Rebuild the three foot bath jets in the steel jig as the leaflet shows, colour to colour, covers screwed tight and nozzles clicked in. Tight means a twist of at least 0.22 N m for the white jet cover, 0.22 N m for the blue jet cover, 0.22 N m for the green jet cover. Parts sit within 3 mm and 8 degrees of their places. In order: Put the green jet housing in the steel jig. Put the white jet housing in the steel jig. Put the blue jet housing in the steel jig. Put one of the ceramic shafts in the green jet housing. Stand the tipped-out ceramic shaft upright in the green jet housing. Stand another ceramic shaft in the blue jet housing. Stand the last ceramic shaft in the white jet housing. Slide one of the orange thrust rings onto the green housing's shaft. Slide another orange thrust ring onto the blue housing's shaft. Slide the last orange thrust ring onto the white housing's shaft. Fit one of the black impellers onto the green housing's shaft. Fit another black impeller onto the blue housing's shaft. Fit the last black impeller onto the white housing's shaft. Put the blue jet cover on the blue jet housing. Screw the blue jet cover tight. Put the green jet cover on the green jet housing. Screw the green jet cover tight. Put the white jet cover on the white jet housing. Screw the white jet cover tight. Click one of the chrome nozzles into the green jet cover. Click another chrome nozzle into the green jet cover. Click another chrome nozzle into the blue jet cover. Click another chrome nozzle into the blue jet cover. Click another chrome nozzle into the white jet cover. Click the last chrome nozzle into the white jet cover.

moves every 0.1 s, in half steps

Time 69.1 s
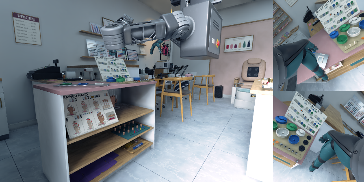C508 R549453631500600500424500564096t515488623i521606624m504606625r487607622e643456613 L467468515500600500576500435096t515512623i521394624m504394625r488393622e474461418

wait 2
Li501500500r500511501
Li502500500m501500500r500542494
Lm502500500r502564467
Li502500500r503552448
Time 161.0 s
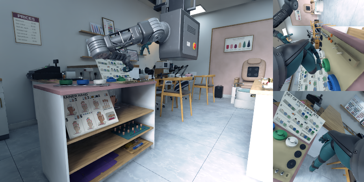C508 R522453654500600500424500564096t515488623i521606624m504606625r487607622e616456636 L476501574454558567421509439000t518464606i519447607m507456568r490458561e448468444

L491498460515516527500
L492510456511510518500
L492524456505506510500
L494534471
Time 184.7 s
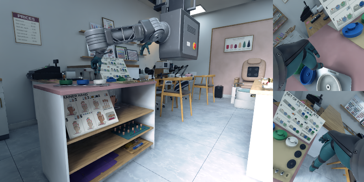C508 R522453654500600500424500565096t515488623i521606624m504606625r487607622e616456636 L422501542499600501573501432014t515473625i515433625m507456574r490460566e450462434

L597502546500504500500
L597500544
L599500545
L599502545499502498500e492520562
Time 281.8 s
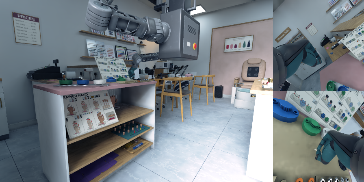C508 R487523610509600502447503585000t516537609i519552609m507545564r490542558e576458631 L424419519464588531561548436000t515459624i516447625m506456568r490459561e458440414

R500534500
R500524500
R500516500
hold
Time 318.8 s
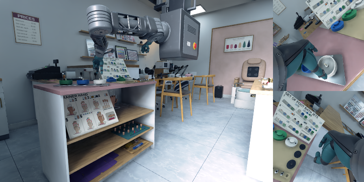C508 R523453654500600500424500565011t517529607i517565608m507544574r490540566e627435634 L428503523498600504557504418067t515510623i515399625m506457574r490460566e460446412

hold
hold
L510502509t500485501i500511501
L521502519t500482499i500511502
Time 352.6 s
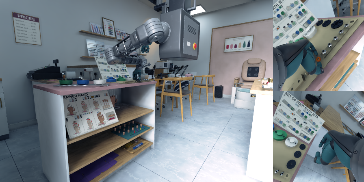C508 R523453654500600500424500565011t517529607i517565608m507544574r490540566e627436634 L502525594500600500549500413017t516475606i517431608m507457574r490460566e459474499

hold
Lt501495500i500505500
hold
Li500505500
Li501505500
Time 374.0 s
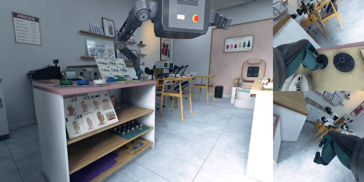C508 R617413655500600500475500597011t517529607i517565608m507544574r490540566e692396579 L506521653500600500482500402016t515475624i516432625m506456574r490460566e464440554

hold
Lt500495500i500505500
Lt500495500i500506500
Lt500496500i500505500
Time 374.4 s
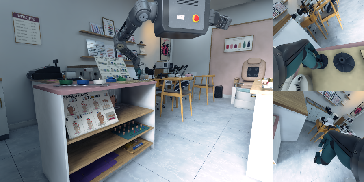C508 R617413655500600500475500597011t517529607i517565608m507544574r490540566e692396579 L506521653500600500482500402007t515469624i516438626m506456574r490460566e464440554

Lt500496500i500506500
Lt500495500i501507500
Lt500498499i500504499
Lt500493498i501507497m500500499r500500499
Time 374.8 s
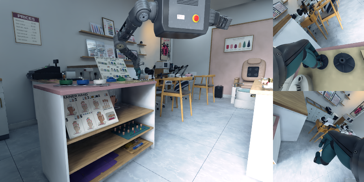C508 R617413655500600500475500597011t517529607i517565608m507544574r490540566e692396579 L506520653500600500482500402005t515468625i516441627m506456574r490460566e464440554

Lt501490497i502510496m501500497r500500497
Lt501489497
Lt501489497m500500497r500500497
Lt501490497m500500497r500500497
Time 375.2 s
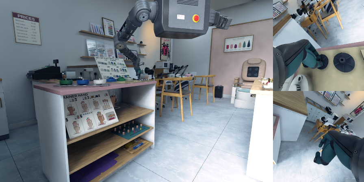C508 R617413655500600500475500597011t517529607i517565608m507544574r490540566e692396579 L506521653500600500482500402003t515467625i516442626m507456571r490460563e464440554

Lm500500497
Lm500500497r500500497
L500494500
L500480500m500500497r500499497
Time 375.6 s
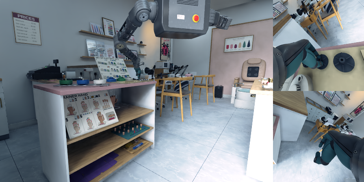C508 R617413655500600500475500597011t517529607i517565608m507544574r490540566e692396579 L506521653500600500482500402003t515467624i516442626m506456568r490459560e464440553

L496462499500498500500
L489446495500496500500
L477442479500494500500m500500497r500499498
L458446458500490500500e443472460
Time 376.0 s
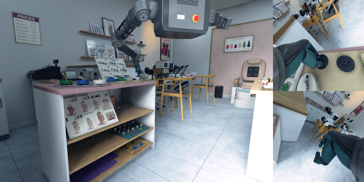C508 R617413655500600500475500597011t517529607i517565608m507544574r490540566e692396579 L503510651500600500485500401003t515467624i516441626m507456565r490458558e458436551

L440456442500488500500e433470444
L428468432500486500500e433472432
L424482427498484499500
L422490424498484499500
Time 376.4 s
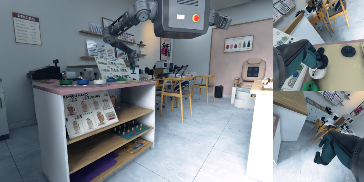C508 R617413655500600500475500597011t517529607i517565608m507544574r490540566e692396579 L489502637500600501495501400003t515467624i516441626m507456563r490458556e443430536

L422494424498482499500
L422496424500480500500
L422496424500480500500
L422496424498480499500
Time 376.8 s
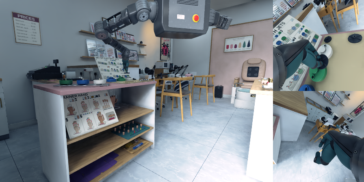C508 R617413655500600500475500597011t517529607i517565608m507544574r490540566e692396579 L474502622500600501508501400003t515467624i516441626m507456563r490458556e434426518

L422496424498480501500
L422496424499478502500
L422496424500478500500
L422496424500478500500
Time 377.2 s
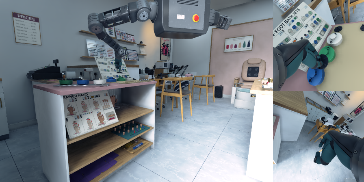C508 R617413655500600500475500597011t517529607i517565608m507544574r490540566e692396579 L455500603500600500526500403003t515467624i516441626m507456563r490458556e429419501

L422496424500478500500t502490497m500499500r500499499
L422494424498476499500
L422494426500476500500
L422496426500476500500
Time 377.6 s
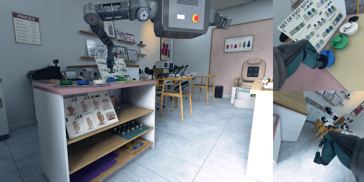C508 R617413655500600500475500597011t517529607i517565608m507544574r490540566e692396579 L438499587500600500543500410004t516467624i516441626m507455563r490457555e429409486

L422496424500478500500
L423494423498478499500
L423494423498478499500e513464450
L422496424499476502500e514470452
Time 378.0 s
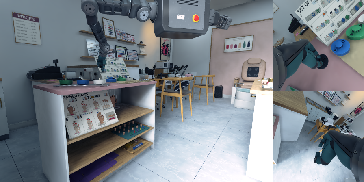C508 R617414655500600500475500597011t517529607i517565608m507544574r490540566e692396579 L421498570500600500558500418004t516467624i516441626m507455563r490457555e431400474

L422496424499478502500
L422494424500478500500
L422496424500480500500
L422494424500480500500
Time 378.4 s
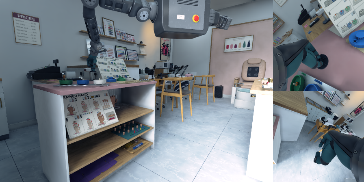C508 R617413655500600500475500597011t517529607i517565608m507544574r490540566e692396579 L404497554500600500570500429004t516467624i516441626m507455563r490457555e434393466

L422494424500480500500
L422494424500482500500
L424496425499484502500
L424498425499484502500
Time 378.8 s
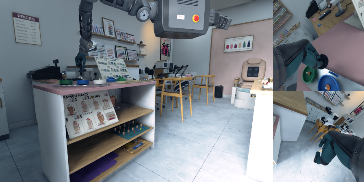C508 R617413655500600500475500597011t517529607i517565608m507544574r490540566e692396579 L387496537500600500580500439004t516467624i516441626m507455563r490457555e437388462

L428500428500486500500
L432504434500488500500
L442510443500490500500
L452518452500492500500
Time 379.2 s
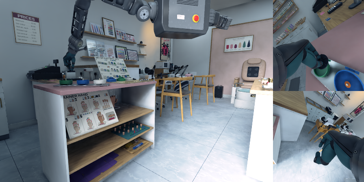C508 R617413655500600500475500597011t517529607i517565608m507544574r490540566e692396579 L372497523500600500585500447004t516467624i516441626m507455563r490457555e437386463

L464524466
L479530481
L490530491
L497524497
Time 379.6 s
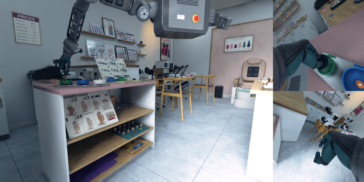C508 R617413655500600500475500597011t517529607i517565608m507544574r490540566e692396579 L367504518500600500586500449004t516467624i516441626m507455563r490457555e435390466

L498514501
L499506502
hold
hold
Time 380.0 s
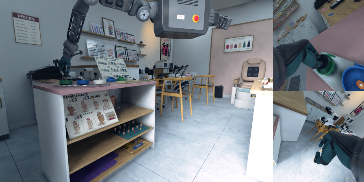C508 R617413655500600500475500597011t517529607i517565608m507544574r490540566e692396579 L367506518500600500586500449004t516467624i516441626m507455563r490457555e434392466

hold
hold
L499504496499498502500
L501510496499500504500
L501512498499500504500
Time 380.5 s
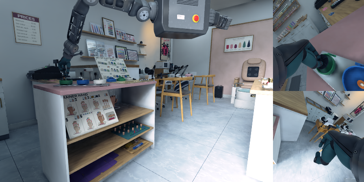C508 R617413655500600500475500597011t517529607i517565608m507544574r490540566e692396579 L366507517499600500586501449004t516467624i516441626m507455563r490457555e435393465

L498510499499500502500
hold
hold
hold
hold
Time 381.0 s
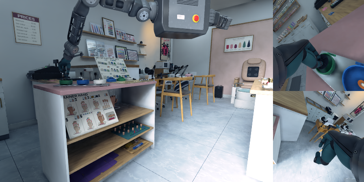C508 R617413655500600500475500597011t517529607i517565608m507544574r490540566e692396579 L366508517498600500586502449004t516467624i516441626m507455563r490457555e435395464

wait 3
L500502500
L498504499
L498504501
L498504501
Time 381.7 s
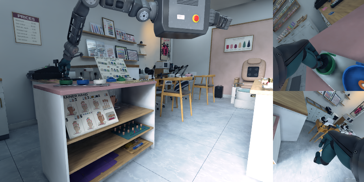C508 R617413655500600500475500597011t517529607i517565608m507544574r490540566e692396579 L366509517498600500586502449004t516467624i516441626m507455563r490457555e435395465

hold
L500502500
L500504500
L500506500
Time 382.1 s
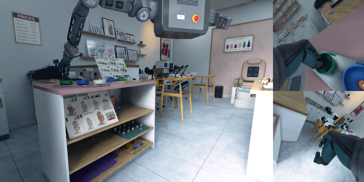C508 R617413655500600500475500597011t517529607i517565608m507544574r490540566e692396579 L366510517498600500586502449004t516467624i516441626m507455563r490457555e434396465

L500506500
L500508500
L500510500
L500510500
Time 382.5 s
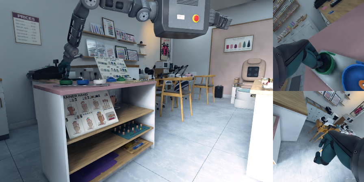C508 R617413655500600500475500597011t517529607i517565608m507544574r490540566e692396579 L366512517498600500586502449004t516467624i516441626m507455563r490457555e434397465

L500508500
L500508500
L500510500
L500510500
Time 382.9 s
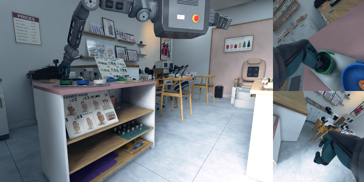C508 R617413655500600500475500597011t517529607i517565608m507544574r490540566e692396579 L366514517498600500586502449004t516467624i516441626m507455563r490457555e434399466

hold
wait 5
L501502498
hold
hold
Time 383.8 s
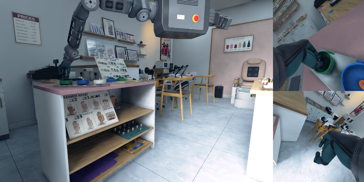C508 R617413655500600500475500597011t517529607i517565608m507544574r490540566e692396579 L366514517498600500586502449003t516467624i516441626m507455563r490457555e434400466

hold
Lt501495499i501506498
Lt500499500i500501500
Lt500502500i500498500
Lt500504500i500496500
Lt500509500i499490500m500500502r500501502
Lt500510500i499490499m500502504r500502506
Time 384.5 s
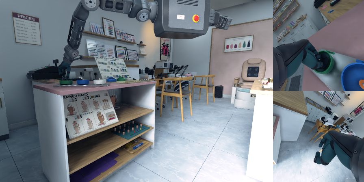C508 R617413655500600500475500597011t517529607i517565608m507544574r490540566e692396579 L366514517498600500586502449009t516470624i516437626m507455563r490457556e434400466

Lt499509500i498491499m500501507r500503507
Lt499506500m500500506r500502506
L499494502i499500500m500500506r500501505
L499480502t499497499i501500500m500500505r500500504
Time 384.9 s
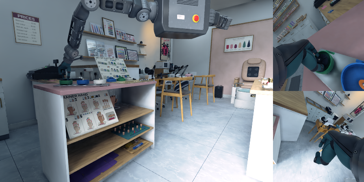C508 R617413655500600500475500597011t517529607i517565608m507544574r490540566e692396579 L366514517498600500586502449022t515479624i515428625m507456570r490460563e434399466

L505468504t500490499i501505500m500500502r500500501
L516458511500504500500t500496500i500503500m500500502r500500501
L532458524500506500500t500498500i500503500
L554468543500508500500t500502500
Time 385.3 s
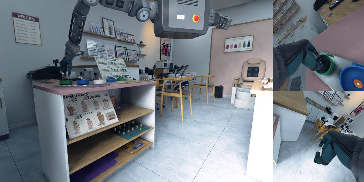C508 R617413655500600500475500597011t517529607i517565608m507544574r490540566e692396579 L369505520498600500585502447015t515474624i515432625m507457574r490460566e436393463

L572480559500512500500t500498500i500503500
L581490564501514498500t501493499i501507499m500500497r500500497
L583498565501516498500t500501500i500499500m499500500r500499500
L584502567500518500500t500503501r500500501e499516498
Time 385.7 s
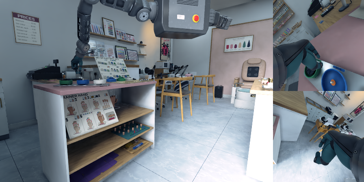C508 R617413655500600500475500597011t517529607i517565608m507544574r490540566e692396579 L384502531498600500580502440009t515470624i516436625m507457573r490460565e437392460

L586502570500518500500r500500502
L584502569501518498500
L582504567499520498500
L584504567498520499500
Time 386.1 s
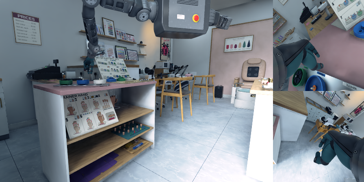C508 R617413655500600500475500597011t517529607i517565608m507544574r490540566e692396579 L405503548498600500569501428016t515475625i516432625m506457574r490460566e435396463

L586504568500522500500
L584502567501522498500
L582502567501522498500
L584502567500524500500
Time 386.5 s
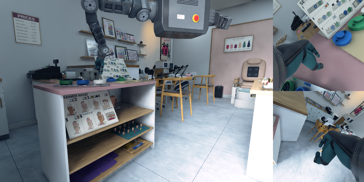C508 R617413655500600500475500597011t517529607i517565608m507544574r490540566e692396579 L423503563499600500557501418016t515475625i516432625m506457574r490460566e432400470

L586502568500524500500
L584502567501522498500
L584502567501524498500
L584502567500524500500
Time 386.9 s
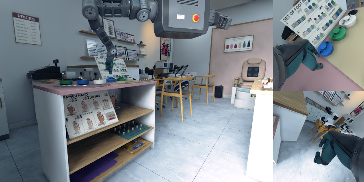C508 R617413655500600500475500597011t517529607i517565608m507544574r490540566e692396579 L442504577499600500541501409016t515475625i516432625m506457574r490460566e429407481

L584502567500524500500
L586502568501524498500
L584502567501522498500e500530575
L584502567500522500500
